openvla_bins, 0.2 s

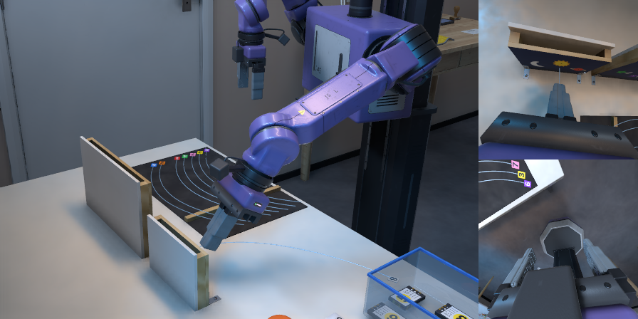R 28 -188 1548, -2 91 42, -34 -40 85, 94. L -49 143 1008, -52 84 17, -51 -46 73, 0. Camera 613, 2 -91 -42

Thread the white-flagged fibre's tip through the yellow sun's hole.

128 128 128 128 128 128 255 126 127 127 128 128 128 0
